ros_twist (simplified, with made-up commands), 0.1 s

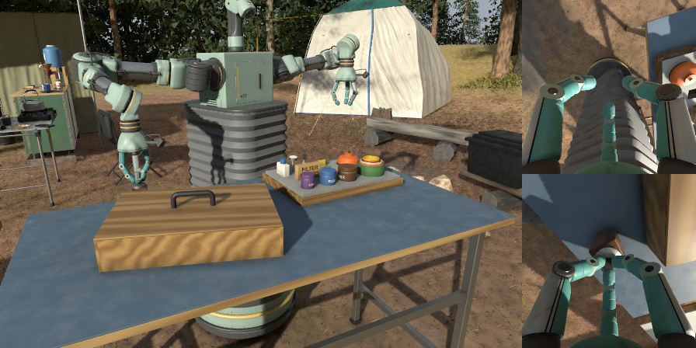R 164 -558 95, 0 1 -100, 11 -99 0, 10, tips 0 -14 146, 11 6 146, -11 6 147. L 304 383 243, 0 0 -100, 99 -14 0, 42, tips 0 29 147, 25 -14 147, -26 -15 147. Base. Camera 1194 -1056 462, -67 67 -32, 72 70 -2

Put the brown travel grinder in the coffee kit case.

right_twist: {linear: {x: 0.000, y: 0.002, z: 0.070}, angular: {x: 0.00, y: 0.00, z: 0.00}}
right_gripper: {position: 0.000}
right_thumb: {thumb_x: 0.000, thumb_y: 0.000, thumb_z: 0.000}
right_index: {index_x: 0.000, index_y: 0.000, index_z: 0.000}
right_middle: {middle_x: 0.000, middle_y: 0.000, middle_z: 0.000}
left_twist: {linear: {x: 0.000, y: 0.000, z: 0.000}, angular: {x: 0.00, y: 0.00, z: 0.00}}
left_gripper: {position: 0.043}
left_thumb: {thumb_x: 0.000, thumb_y: 0.000, thumb_z: 0.000}
left_index: {index_x: 0.000, index_y: 0.000, index_z: 0.000}
left_middle: {middle_x: 0.000, middle_y: 0.000, middle_z: 0.000}
cmd_vel: {linear: {x: 0.000, y: 0.000}, angular: {z: 0.00}}
